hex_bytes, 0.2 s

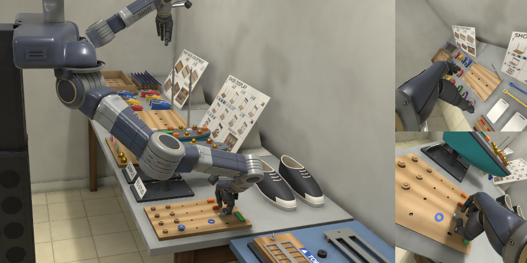R 122 732 1327, -2 100 6, -34 -6 94, 8, tips 18 30 106, 18 63 108, 6 44 74, -10 40 66, -22 39 59. L -115 324 2089, 0 100 0, -1 0 -100, 96, tips 15 12 123, 21 -106 124, 4 -106 125, -13 -107 122, -28 -104 102. Base. Camera 753, 2 33 94, 100 -6 0

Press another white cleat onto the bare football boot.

8017FF805800800800E8D800800800800800800800800800800800800800800800800800800800800800000800800800800800800800800800800800800800800800800800800
